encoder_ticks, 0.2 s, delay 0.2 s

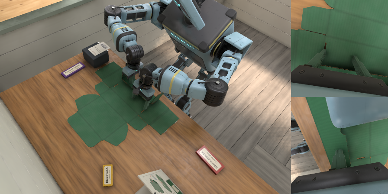R joints 132 22 -93 101 91 -87 -13, 508 -55 29, 8 0 -100, 100 3 8, 0. L joints 134 24 -100 98 83 -79 77, 563 74 17, 24 0 -97, 1 -100 0, 83. Torso joints 256. Base. Camera 1018 525 939, -44 -40 -81, -73 67 7
3551,2300,984,3199,3083,1059,1904,0,3575,2316,915,3168,2993,1145,2920,83,256,0,0,2048

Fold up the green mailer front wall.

3613,2327,993,3331,3068,1056,2011,1,3559,2312,903,3162,2991,1153,2913,84,255,0,0,2048
